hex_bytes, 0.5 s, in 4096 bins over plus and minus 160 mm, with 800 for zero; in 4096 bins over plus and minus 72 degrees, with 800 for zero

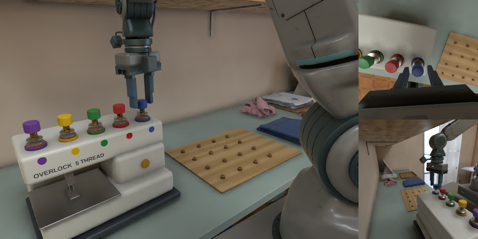R -99 162 599, 0 100 0, 60 0 80, 44. Base. Camera 418, -1 34 94, 100 2 0

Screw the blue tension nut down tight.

6377AD4FA8008017F6470800800800
